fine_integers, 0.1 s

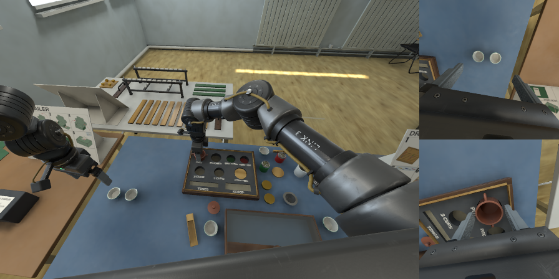R 579 -8 60, 0 -1 -100, 98 -20 0, 67. L 400 359 223, 0 0 -100, 31 95 0, 110. Base. Camera 128 -8 693, 65 -7 -76, -11 -99 0
57899,-754,5952,24310,19776,-71,6708,39978,35942,22304,4945,30986,-36,11000,0,0,0

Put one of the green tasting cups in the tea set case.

57926,-1541,8535,24312,19777,-68,6708,39959,35938,22319,4944,30983,-32,11000,22,0,2
